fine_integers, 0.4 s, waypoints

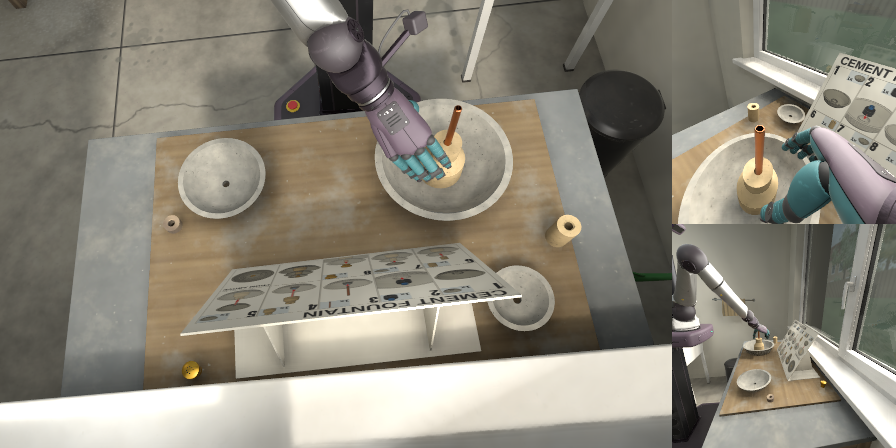R 477 149 155, -19 41 -89, 91 40 -1, 82, tips 15 0 125, 21 95 127, 4 99 125, -12 96 122, -28 93 108. Base. Camera 876 31 871, -34 -5 -94, 2 100 -6
47718,14916,15513,-14902,-22842,-3457,8155,1539,2,12496,2066,9461,12694,379,9854,12544,-1212,9555,12156,-2799,9333,10768,0,0,0

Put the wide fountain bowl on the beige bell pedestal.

46600,8937,17513,-17036,-19815,-3949,4910,1540,1870,12467,2072,8029,12564,380,8019,12546,-1217,7779,12162,-2789,7782,10927,-7,-4,0
